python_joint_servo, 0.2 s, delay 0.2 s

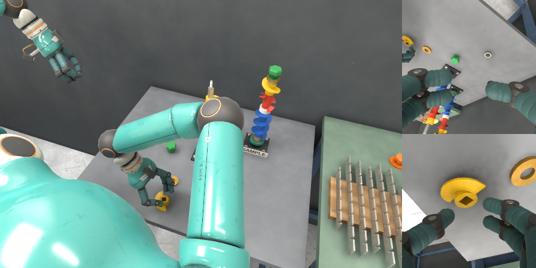R joints 137 7 -100 100 103 -90 110, 326 52 44, 18 -46 -87, 98 14 13, 31, tips 0 -25 145, 12 23 146, -12 23 147. L joints 79 132 -51 105 147 -75 -134, 404 419 279, 22 -45 -87, 71 69 -18, 32, tips 0 25 130, 12 -24 131, -12 -24 130. Torso joints 361. Base. Camera 16 -261 763, 59 36 -72, 55 -84 3
right.servo_j([2.391, 0.129, -1.752, 1.746, 1.791, -1.563, 1.919])
right.gripper.move(0.031)
right.move_thumb(0.000, -0.025, 0.145)
right.move_index(0.012, 0.023, 0.146)
right.move_middle(-0.012, 0.023, 0.147)
left.servo_j([1.383, 2.299, -0.883, 1.827, 2.569, -1.308, -2.334])
left.gripper.move(0.032)
left.move_thumb(0.000, 0.025, 0.130)
left.move_index(0.012, -0.024, 0.131)
left.move_middle(-0.012, -0.024, 0.130)
torso.move(0.361)
base.move(0.000, 0.000, 0.000)

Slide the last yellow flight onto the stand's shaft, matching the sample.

right.servo_j([2.372, 0.108, -1.788, 1.733, 1.773, -1.530, 1.923])
left.servo_j([1.382, 2.297, -0.885, 1.828, 2.567, -1.306, -2.334])
left.gripper.move(0.033)
torso.move(0.362)
